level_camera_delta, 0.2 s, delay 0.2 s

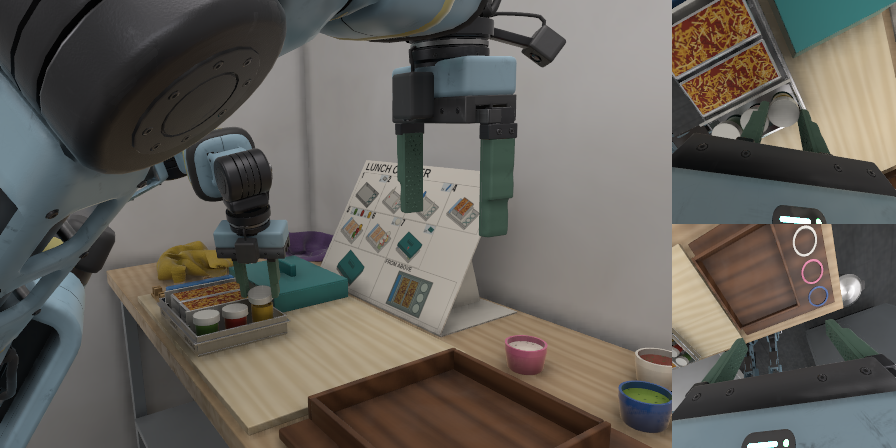R 93 85 464, 0 100 0, 39 0 -92, 110. L -138 289 887, 3 96 27, 99 0 -12, 42. Base. Camera 380, -1 20 98, 100 3 0

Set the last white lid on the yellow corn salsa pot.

R500500500 L500508501499500500497 B500500500
